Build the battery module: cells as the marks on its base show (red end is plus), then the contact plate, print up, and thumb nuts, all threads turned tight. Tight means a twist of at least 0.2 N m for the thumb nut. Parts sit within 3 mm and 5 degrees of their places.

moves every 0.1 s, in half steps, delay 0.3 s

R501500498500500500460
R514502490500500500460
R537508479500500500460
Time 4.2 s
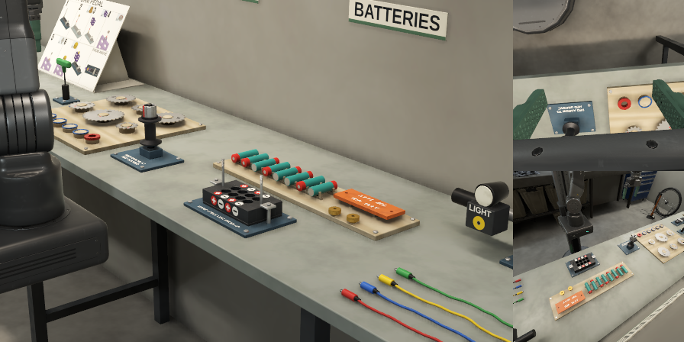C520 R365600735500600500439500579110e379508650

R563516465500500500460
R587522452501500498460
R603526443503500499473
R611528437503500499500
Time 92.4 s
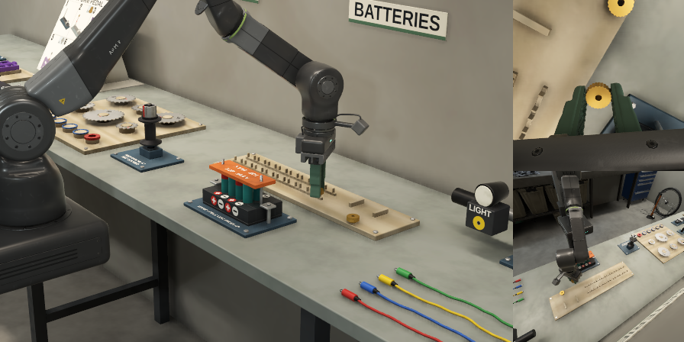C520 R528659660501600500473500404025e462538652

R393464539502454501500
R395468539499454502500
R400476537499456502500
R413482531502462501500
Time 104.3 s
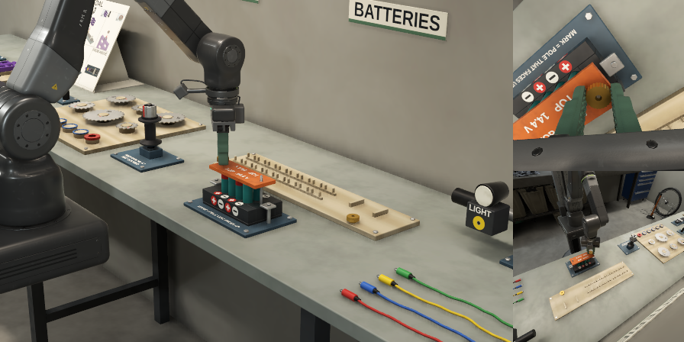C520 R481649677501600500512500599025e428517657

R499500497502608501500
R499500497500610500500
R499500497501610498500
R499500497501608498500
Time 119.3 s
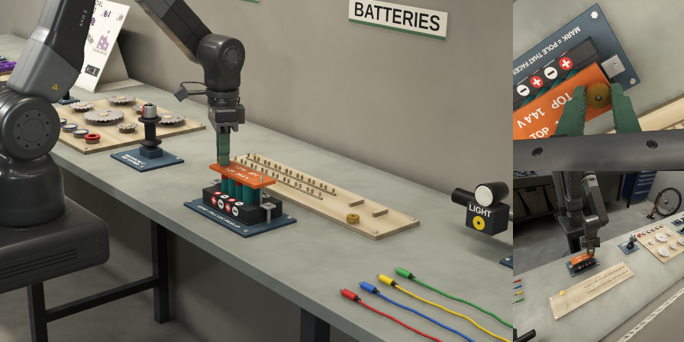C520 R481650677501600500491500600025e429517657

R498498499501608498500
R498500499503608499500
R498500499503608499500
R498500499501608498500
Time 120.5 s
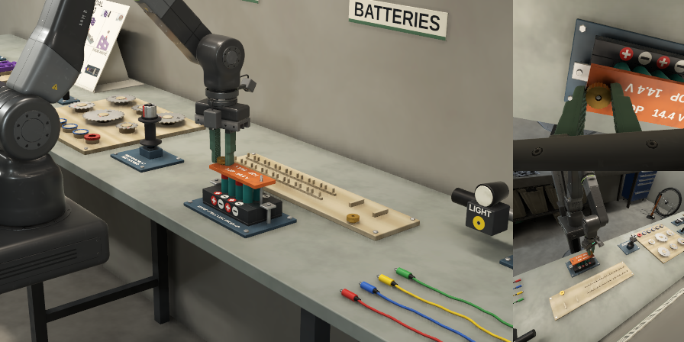C520 R481650677500600500580500440025e429517657

R498498499500500500510
R498498499500500500508
hold
hold
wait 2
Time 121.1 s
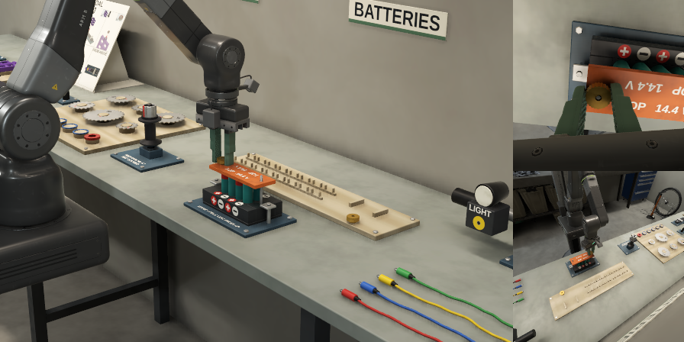C520 R481650677500600500577500436032e429517657

R501486498500498500500
R506464496500496500500
R522448486500476500500
R549444475500440500500
R575458463500414500505
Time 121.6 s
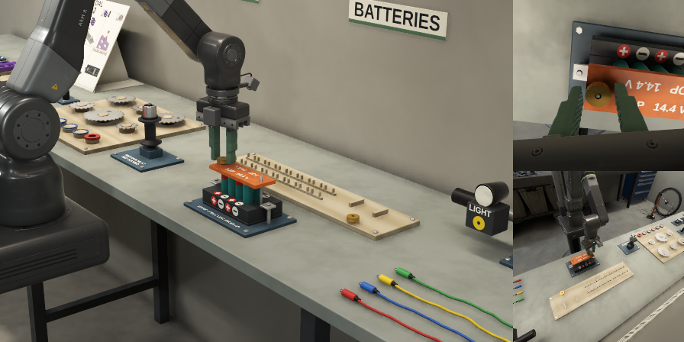C520 R481647677500600500578500437033e427516655

R592482456500400500500
R601506453500394500500
R604522452500392500500
R605532450500392500500
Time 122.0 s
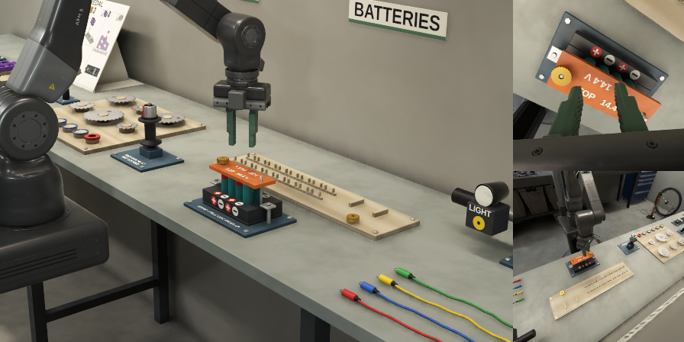C520 R497638670500600501600500491033e431517650

R603540449500392500500
R602546451499392497500
R600550452499392497500
R592552456500396500500
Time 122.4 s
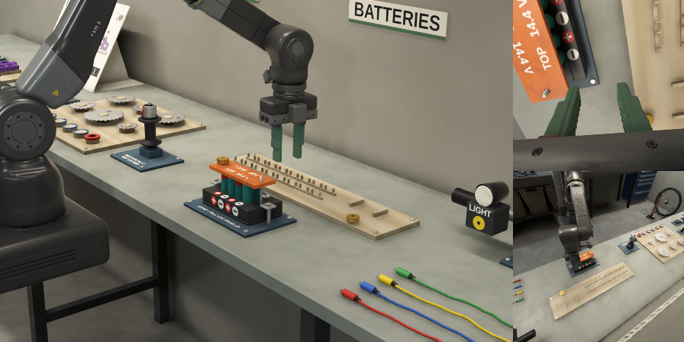C520 R517644660499600501581500558038e445524649

R584552460500402500500
R566546470501420498500
R541536480501444498500
R520520490499468497500
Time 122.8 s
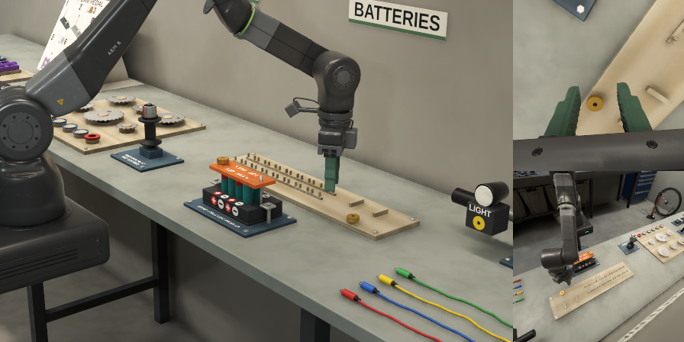C520 R541657649499600500506500600038e468542646

R505508498499488497500
hold
hold
hold
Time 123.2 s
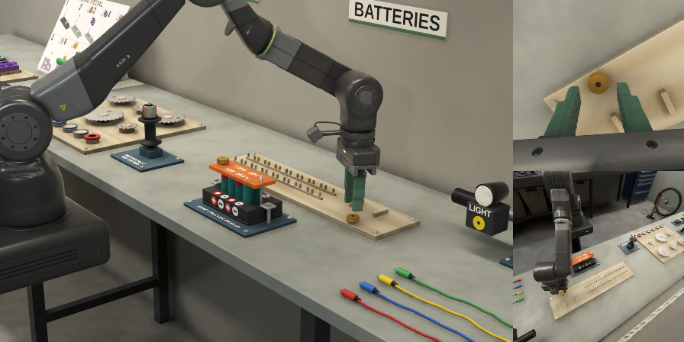C520 R548662646500600500478500598038e473548645

hold
hold
R497496501
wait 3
R496514499
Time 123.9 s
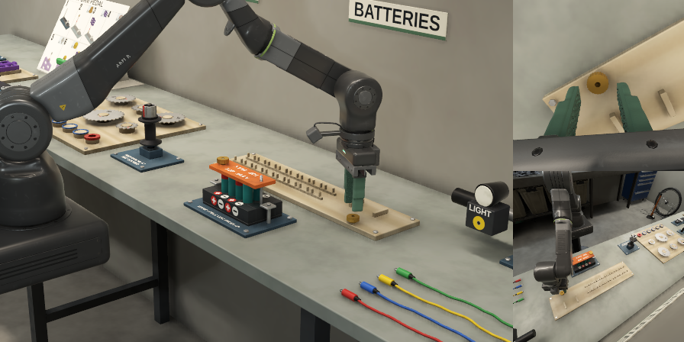C520 R548662646500600500478500598038e473548645

R496530499
R498532499
R498524499
R498516499
R498510499500500500472
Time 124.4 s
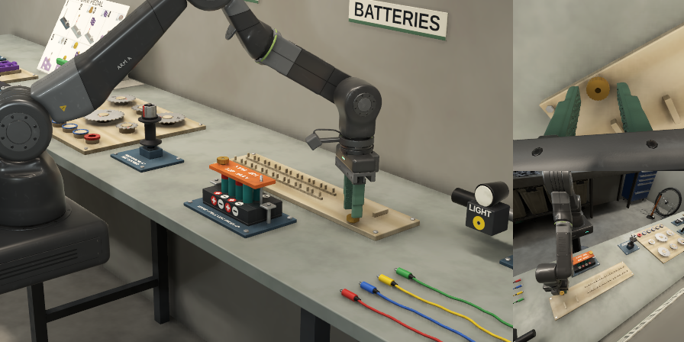C520 R547667646500600500478500598038e474550646

hold
hold
hold
hold
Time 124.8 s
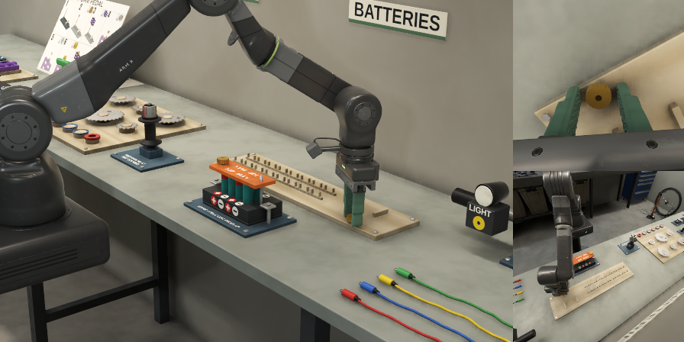C520 R548670646500600500478500598038e476552646

hold
R496494501500498500500
R491482501500484500500
R487468502500466500500
R473460503500440500500
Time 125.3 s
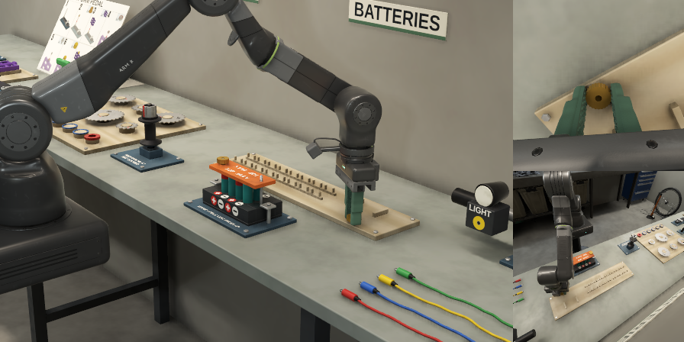C520 R548670646500600500478500598025e476552646

R462456506500416500500
R453458507500400500500
R447460507500394500500
R443464505500392500500
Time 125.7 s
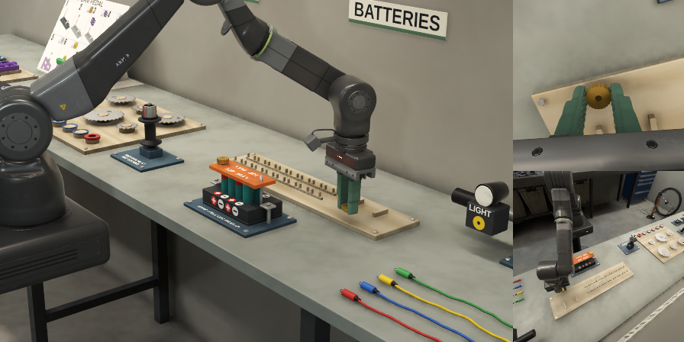C520 R543663646500600500446500584025e472547646

R443466505499390502500
R442470507499390502500
R440472507500392500500
R439472506502392501500
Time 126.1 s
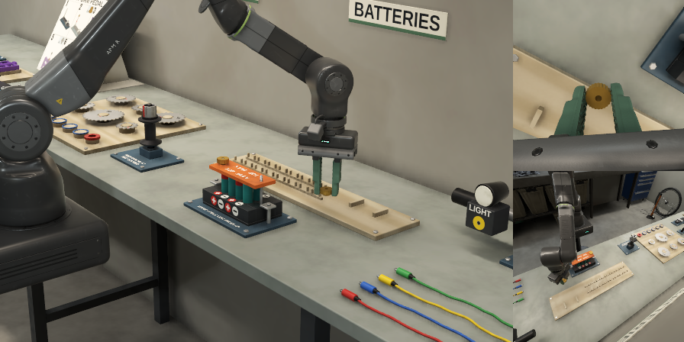C520 R531654648500600500400500508025e461535645

R439474506500390500500
R438478508500390500500
R438480508499392502500
R440482507499398502500
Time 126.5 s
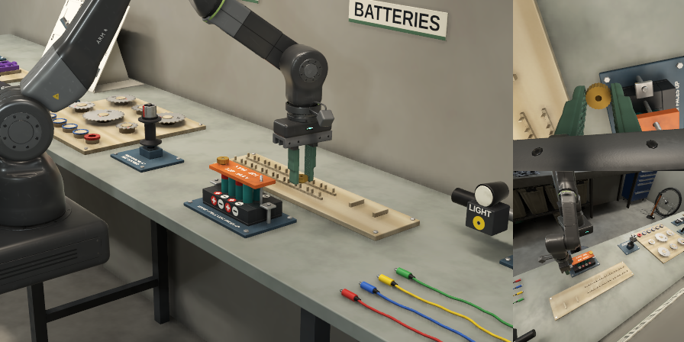C520 R520649649500600500420500440025e453528645

R446488504500408500500
R454494503502432501500
R465498503502458501500
R480500502500480500500
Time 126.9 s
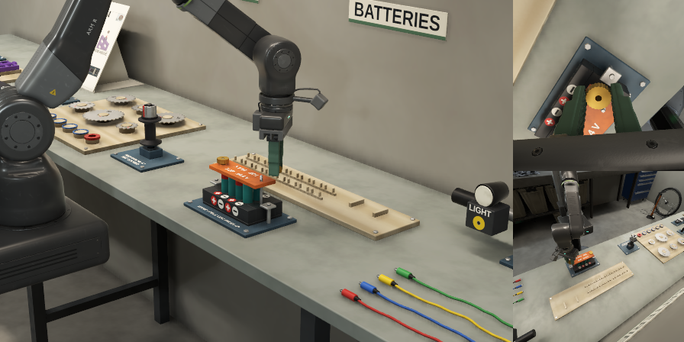C520 R507645651500600500487500401025e443521645

hold
hold
hold
hold
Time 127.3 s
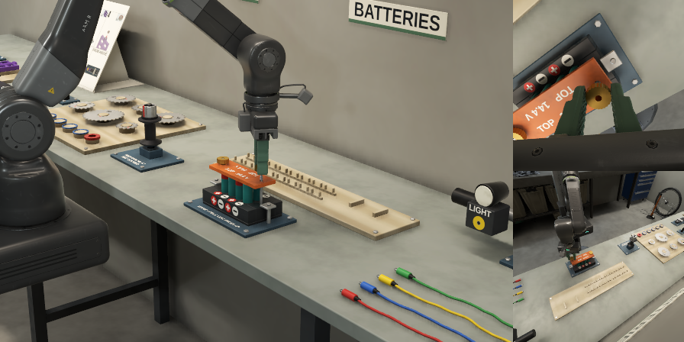C520 R501645651500600500515500401025e438519644

hold
R497502501
R499508502
R500510500
R498510499
R498510499
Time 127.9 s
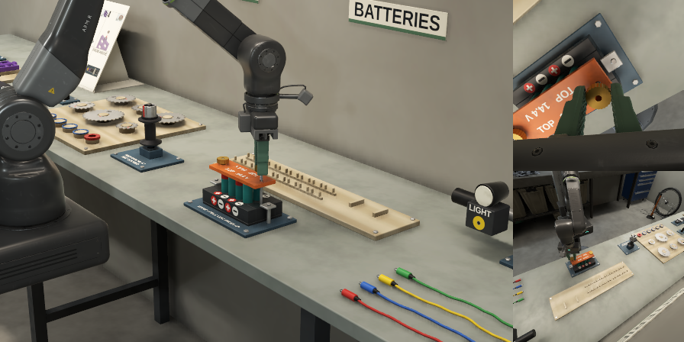C520 R501646651500600500514500401025e438519645

R497510501
R498506499
hold
hold
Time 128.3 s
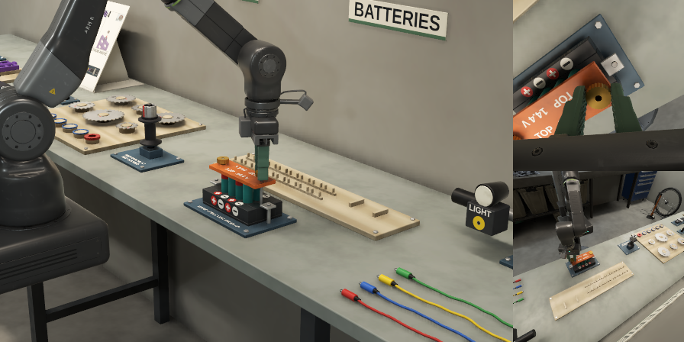C520 R501649651500600500514500401025e440520645

R497500501500532500500
R497500501500568500500
R497500501500592500500
R497500501500608500500
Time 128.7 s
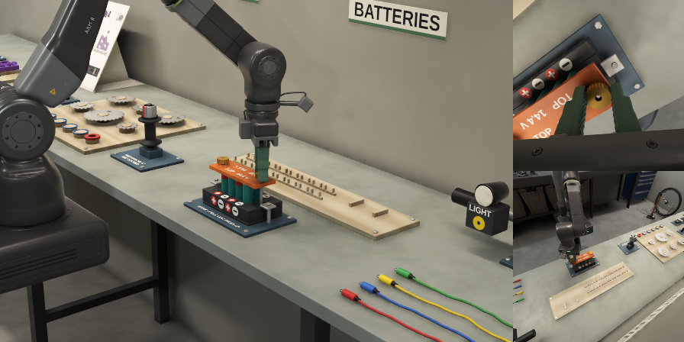C520 R501649651500600500511500401025e441520646

R497500501500616500500
R497500501500618500500
R497500501498618499500
R497500501498616499500
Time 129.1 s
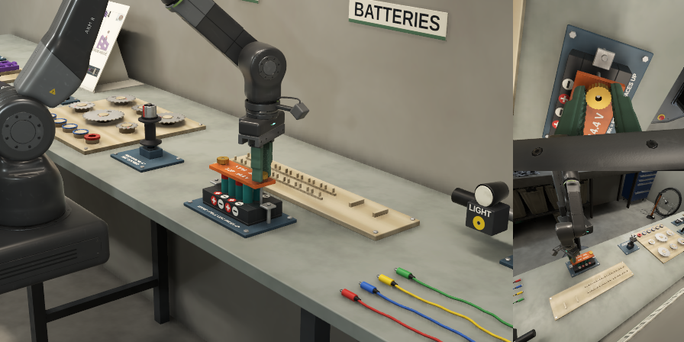C520 R501649651500600500442500419025e441520646

R497500501500616500500
R497500501501616498500
R497500501501616498500
R497500501500618500500
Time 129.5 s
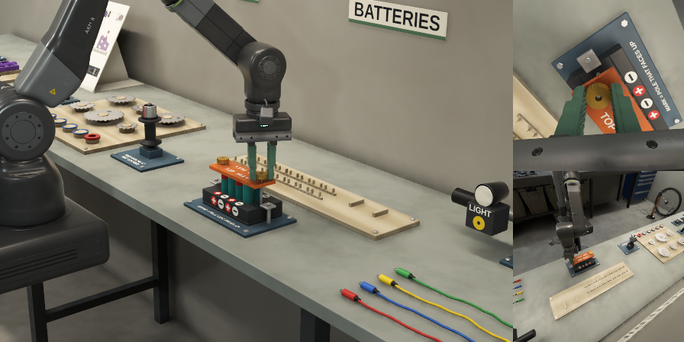C520 R501649651500600500400500494025e441520646

R497500501500618500500
R497500501501616498500
R497500501500616500500
R497500501500618500500
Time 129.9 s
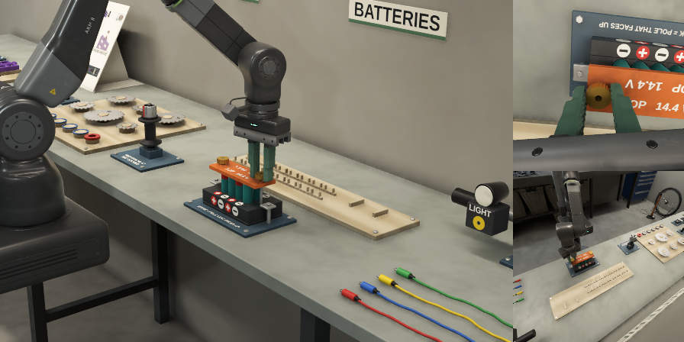C520 R501649651500600500441500581025e441520646

R497500501500618500500
R497500501500616500500
R497500501498616499500
R497500501498616499500
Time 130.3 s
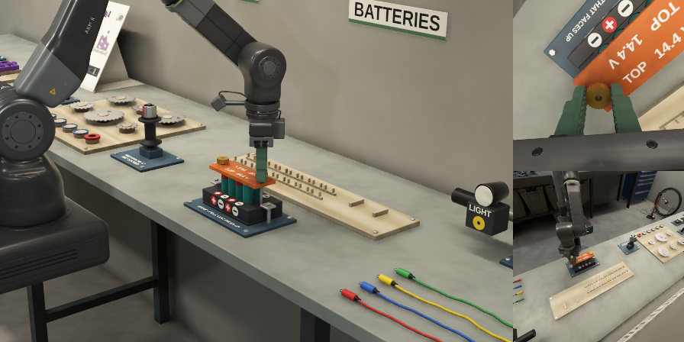C520 R501649651500600500515500599025e441520646

R497500501500616500500
R497500501500618500500
R497500501500618500500
R497500501501616498500
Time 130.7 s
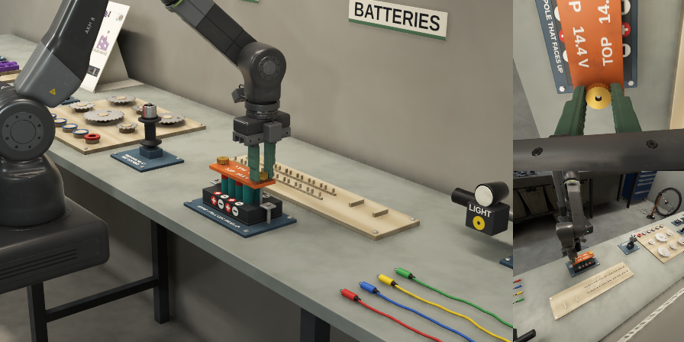C520 R501649651500600500586500551025e441520646

R497500501501616498500
R497500501500612500500
R497500501500592500500
R497500501500566500510
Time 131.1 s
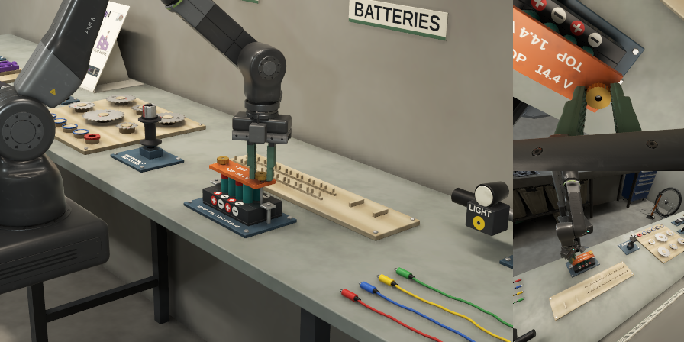C520 R501649651500600500594500466025e441520646

R497500501500536500508
hold
hold
hold
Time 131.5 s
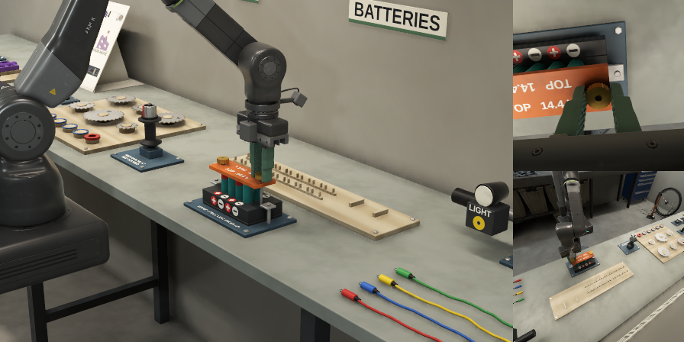C520 R501649651500600500556500417034e441520646

hold
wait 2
R498498499500468500500
R498498499500434500500
R498498499500408500500
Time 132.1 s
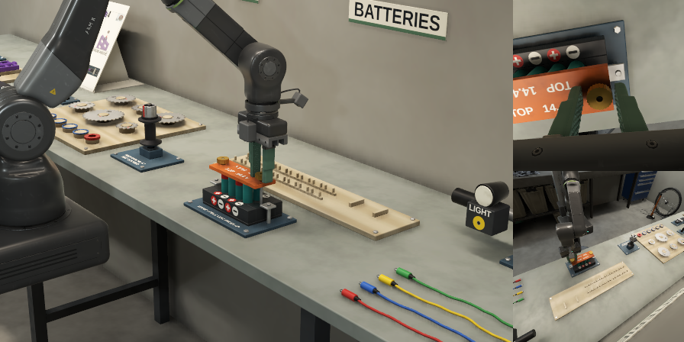C520 R501650652500600500555500417033e441520646

R498498499500392500500
R498498499500384500500
R498498499500382500500
R498498499500384500500
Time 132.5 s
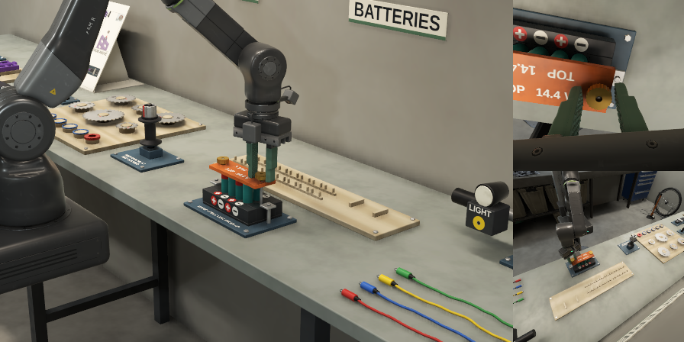C520 R501650651500600500585500448033e441520646

R498498499502384501500
R498498499502384501500
R498498499500384500500
R496498499500382500500
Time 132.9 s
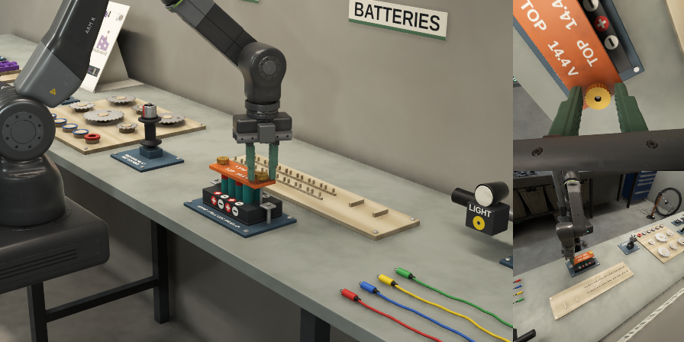C520 R501649651500600500594500533033e441520646

R496498499500382500500
R498498499500384500500
R498498499500384500500
R498500499500384500500
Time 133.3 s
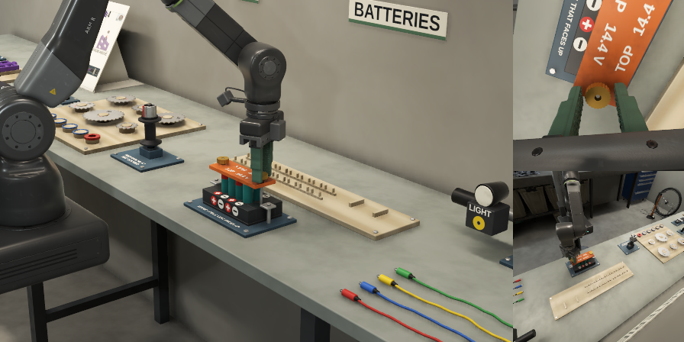C520 R501649651500600500533500594033e441520646

R498500499500384500500
R498498499500384500500
R498498499500382500500
R498498499500382500500
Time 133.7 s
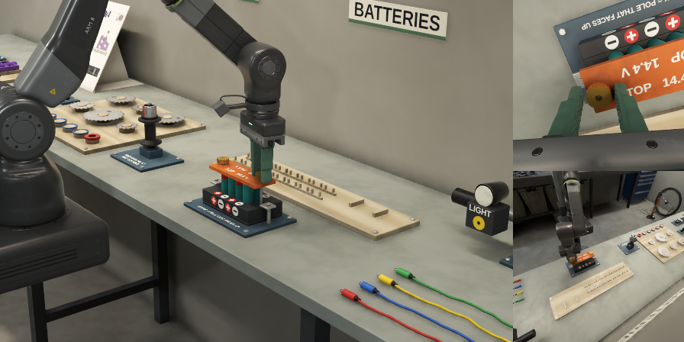C520 R501649651500600500448500586033e441520646

R497498501500384500500
R497498501500384500500
R498500499500384500500
R498500499500384500500
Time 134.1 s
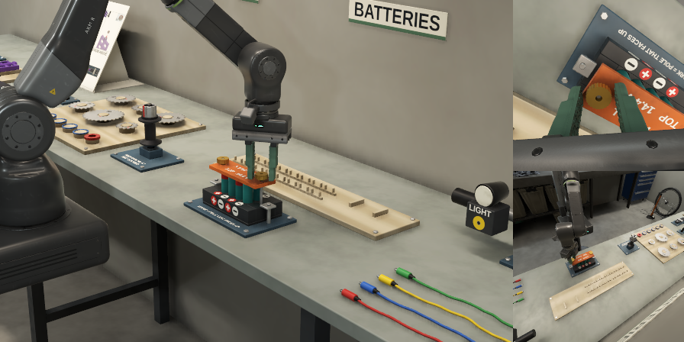C520 R501649651500600500400500502033e441520646

R498498499500382500500
R498498499500382500500
R498498499500388500500
R498498499500408500500
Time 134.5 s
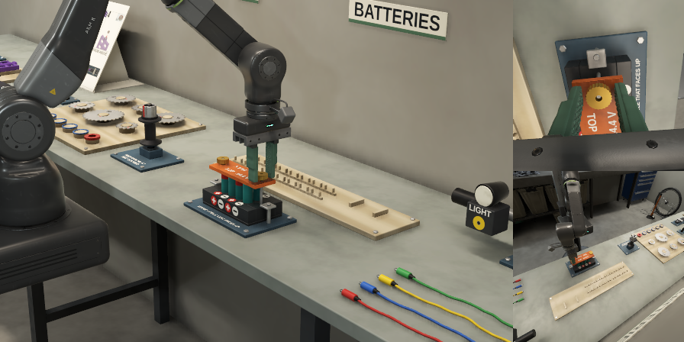C520 R501649651500600500427500432033e441520646

R498498499500434500477
R496498499500466500500
R496500499500490500500
hold
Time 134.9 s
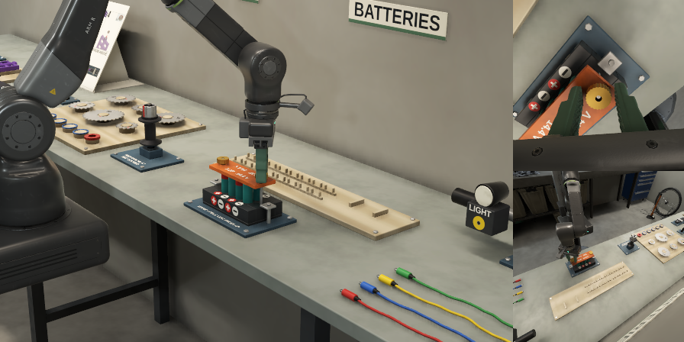C520 R501649651500600500505500400033e441520646

hold
R498498499
hold
hold
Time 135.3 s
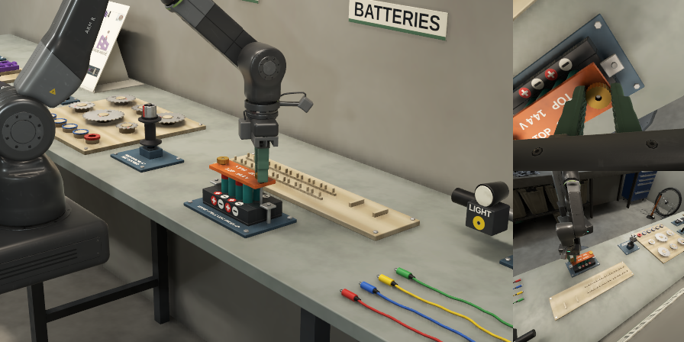C520 R501649651500600500515500401025e441520646

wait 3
R499498497
hold
hold
R499498497500532500500
R499498497500568500500
R499498497501592498500
R499498497499608497500
R499498497500616500500
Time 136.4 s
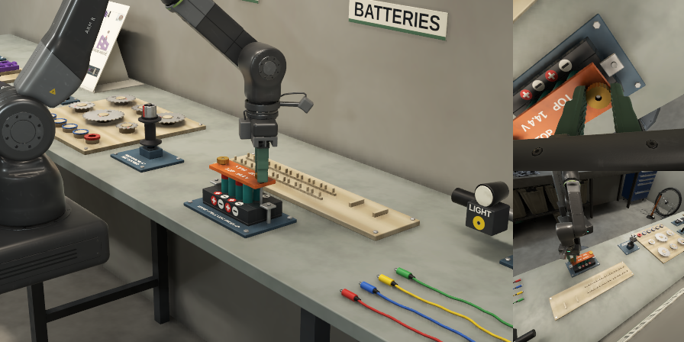C520 R501649651500600500505500400024e441520646

R499498497500618500500
R499498497498618499500
R499498497498618499500
R499498497500618500500
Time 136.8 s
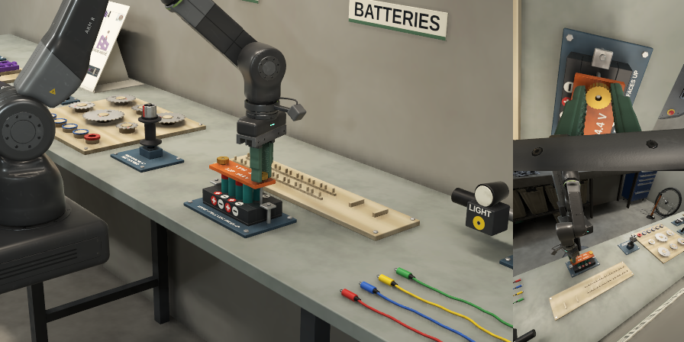C520 R501649651500600500434500425024e441520645

R499498497500618500500
R499498497498618499500
R499498497498618499500
R499498497500618500500
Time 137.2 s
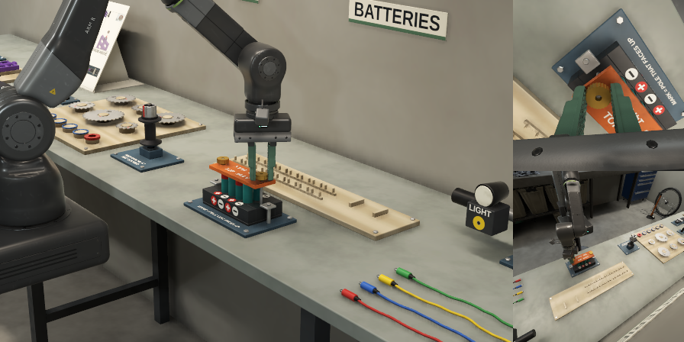C520 R501649651500600500401500515024e441520645

R499498497500618500500
R499498497498618499500
R499498497498618499500
R499498497498618499500
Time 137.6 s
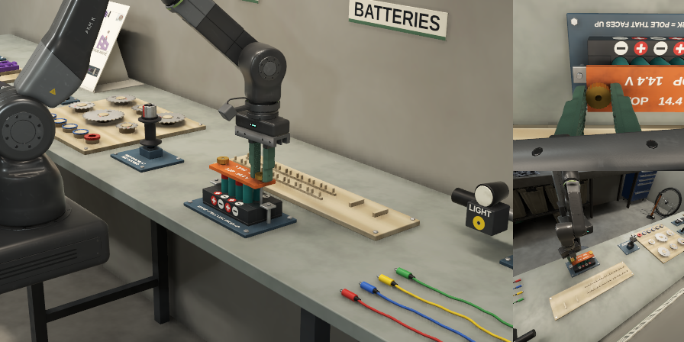C520 R501650651500600500440499580024e441520645

R499498497498618499500
R499498497498618499500
R499500497498618499500
R499500497498616499500
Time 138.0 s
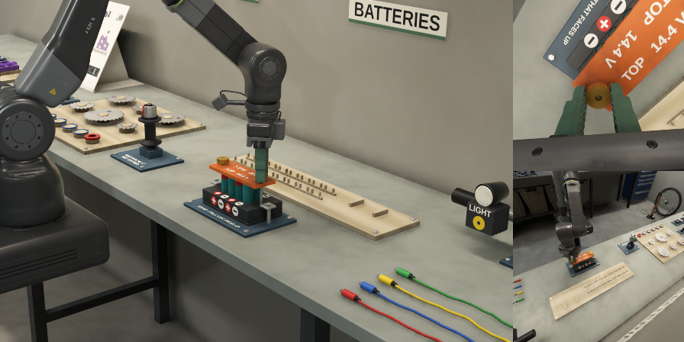C520 R501650651500600500536500593024e441520646

R499500497498616499500
R499500497498618499500
R499500497501618498500
R499500497501618498500
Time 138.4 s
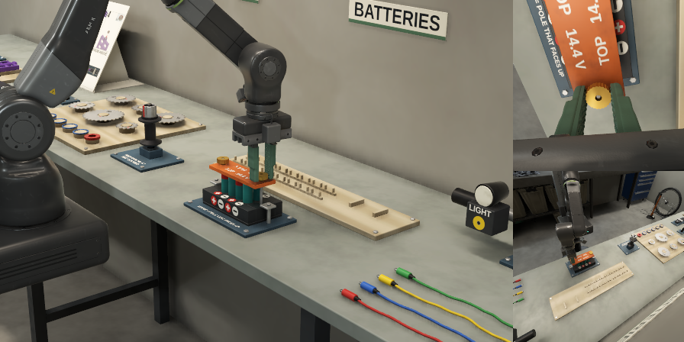C520 R501650651500600500591500542024e441520646

R499500497498614499500
R499500497498592499500
R499500497498566499510
R499500497498536499509
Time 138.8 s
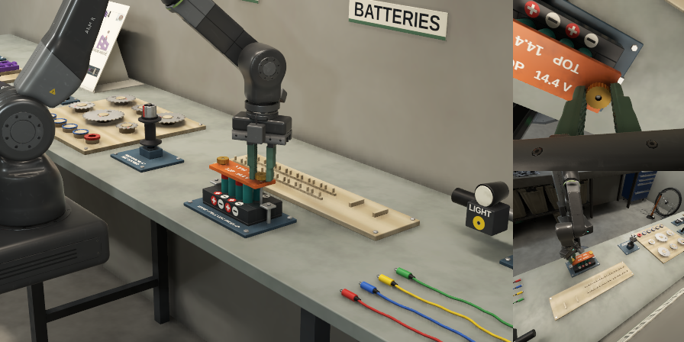C520 R501650651500600501590500456024e441520645

hold
R499500497500502500500
hold
R498498499
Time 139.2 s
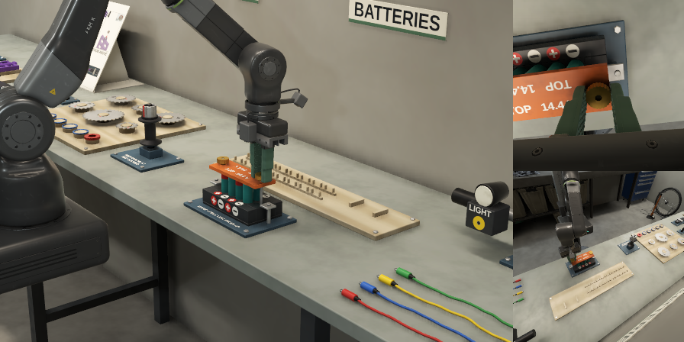C520 R501650651500600500556500417024e441521646

hold
hold
hold
hold
R497498501501468498500
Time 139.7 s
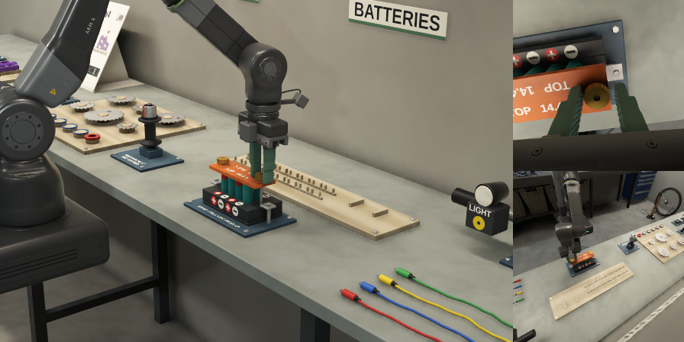C520 R501650651499600500555501417033e441521645

R497498501501432498500
R497498501500408500500
R498498499500392500500
R498498499500386500500
R496498501500384500500
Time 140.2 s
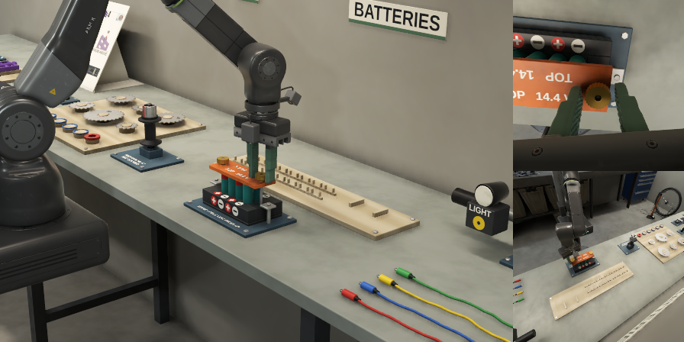C520 R501650651500600500586500448033e441520646

R497498501500382500500
R498498499500384500500
R498498499500384500500
R498498499500384500500
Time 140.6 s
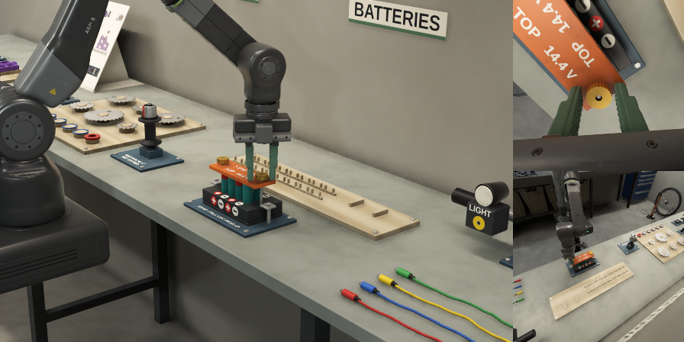C520 R501650651500600500597500523033e441520646

R498500499500384500500
R498500499500384500500
R498498499500382500500
R498498499500382500500
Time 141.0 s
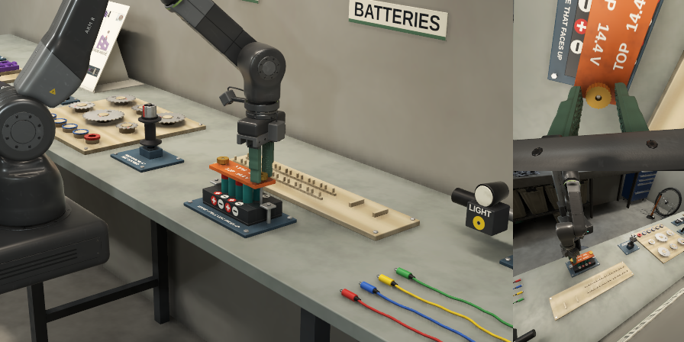C520 R501649651500600500544500590033e441520646

R498498499499384502500
R497498501499384502500
R497498501500384500500
R496500499500384500500
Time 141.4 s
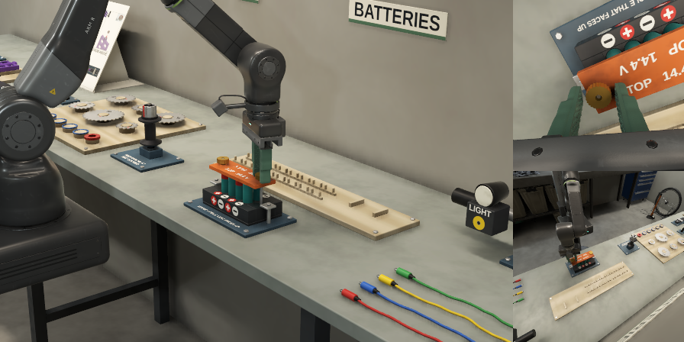C520 R501649651500600500448500586033e441520646

R496500499500384500500
R498498499500384500500
R498498499500382500500
R498498499500382500500
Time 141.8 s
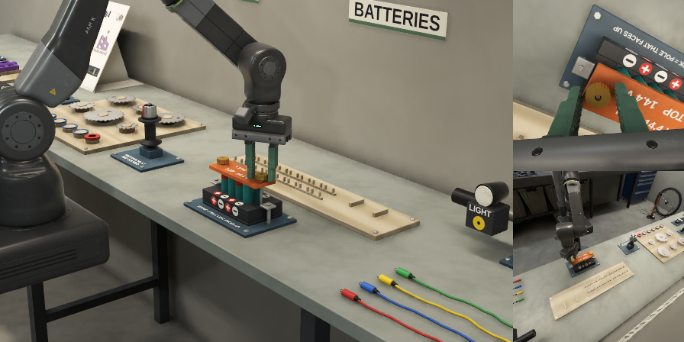C520 R501650651500600500401500514033e441520646

R498498499500384500500
R498498499502384501500
R498498499502384501500
R498500499500388500500
